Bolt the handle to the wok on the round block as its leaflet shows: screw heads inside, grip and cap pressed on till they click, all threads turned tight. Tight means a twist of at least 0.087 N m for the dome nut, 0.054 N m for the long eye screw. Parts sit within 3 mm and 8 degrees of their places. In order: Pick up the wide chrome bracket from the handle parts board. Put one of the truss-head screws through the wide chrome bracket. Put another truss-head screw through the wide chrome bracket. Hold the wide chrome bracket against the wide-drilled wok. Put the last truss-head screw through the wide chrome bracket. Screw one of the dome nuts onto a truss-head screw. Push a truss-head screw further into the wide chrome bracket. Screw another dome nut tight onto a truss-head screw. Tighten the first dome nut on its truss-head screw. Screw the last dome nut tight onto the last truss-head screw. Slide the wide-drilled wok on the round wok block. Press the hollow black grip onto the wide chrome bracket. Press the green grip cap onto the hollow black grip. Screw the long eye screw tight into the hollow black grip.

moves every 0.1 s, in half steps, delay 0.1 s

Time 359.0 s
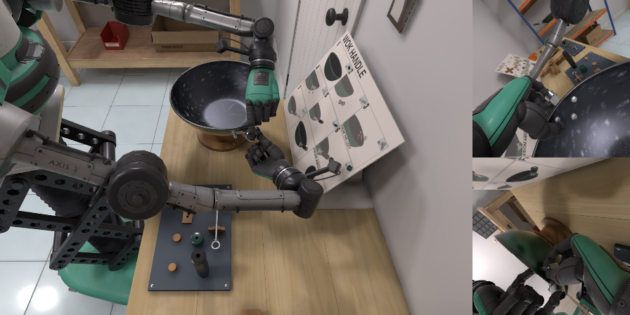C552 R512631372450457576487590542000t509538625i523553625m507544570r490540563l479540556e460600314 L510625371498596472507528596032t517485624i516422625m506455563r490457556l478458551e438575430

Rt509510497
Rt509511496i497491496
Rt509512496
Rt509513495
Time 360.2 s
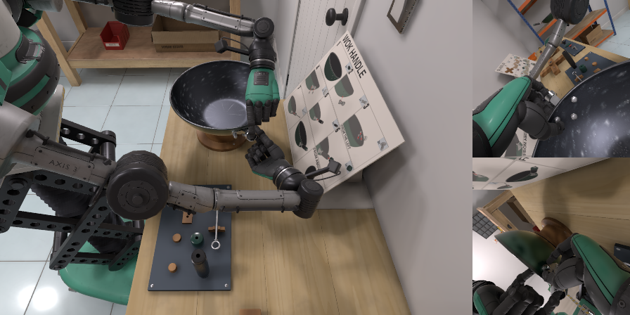C552 R512631372450457576487590542006t513532625i519561625m507544570r490540563l479540556e460600314 L510625371498596472507528596032t517485624i516422625m506455563r490457556l478458551e438575430

Rt493507499i506494499
Rt501509499i500492498
Rt508512498i496489497
Rt510512498i495488497
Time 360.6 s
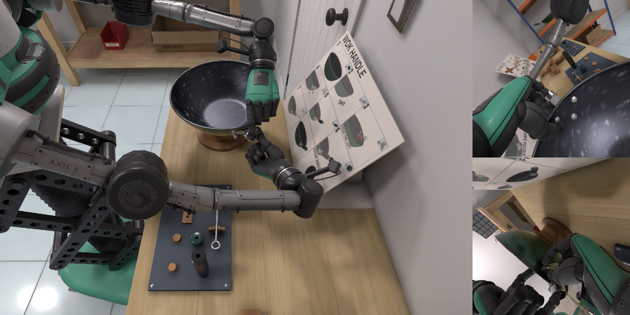C552 R512631372450457576487590542000t506539624i525553624m507544570r490540563l479540556e460600314 L510625371498596472507528596032t517485624i516422625m506455563r490457556l478458551e438575430

Rt510507499i496493498
hold
Rt510507498
Rt510509497i497492496
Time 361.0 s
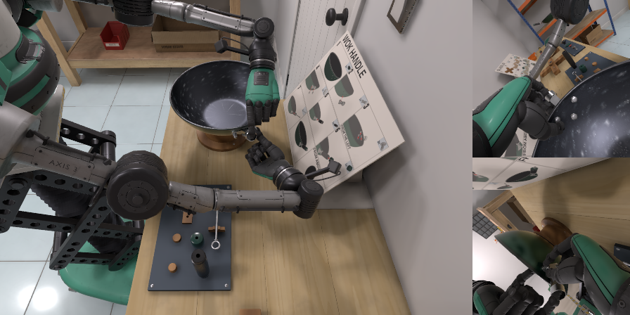C552 R512631372451457576487590542000t509538625i522553625m507544570r490540563l479540556e460600314 L510625371498596472507528596032t517485624i516422625m506455563r490457556l478458551e438575430

Rt510510496
Rt510511495i497491495
Rt509512495i498490495
hold
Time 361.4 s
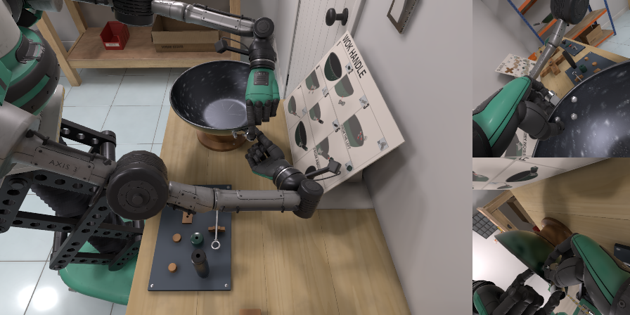C552 R512631372450457576487590542000t513536624i518555625m507544570r490540563l479540556e460600314 L510625371498596472507528596032t517485624i516422625m506455563r490457556l478458551e438575430

Rt507514496i500489496
Rt503499500i498503500
Rt503496500i498506500
Rt502496500
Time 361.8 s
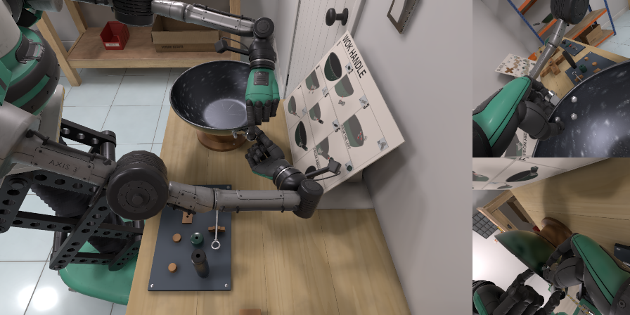C552 R512631372450457576487590542002t515534625i516558625m507544570r490540563l479540556e460600314 L510625371498596472507528596032t517485624i516422625m506455563r490457556l478458551e438575430

Rt497497500i503503500
Rt491501500i508499500
Rt488504500i510496500
Rt491507500i508494500
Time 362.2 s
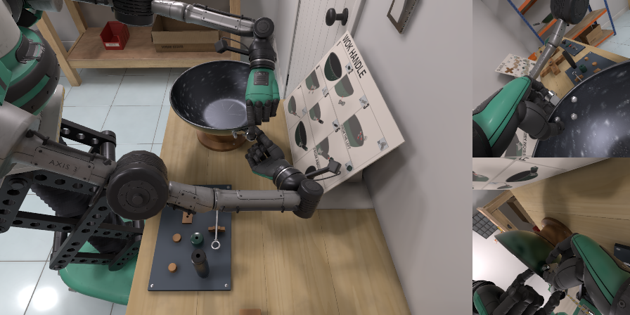C552 R512631372450457576487590542004t508533625i523559625m507544570r490540563l479540556e460600314 L510625371498596472507528596032t517485624i516422625m506455563r490457556l478458551e438575430

Rt498508499i502493499
Rt506511499i497490498
Rt509512498i494488497
Rt511507499i496493498
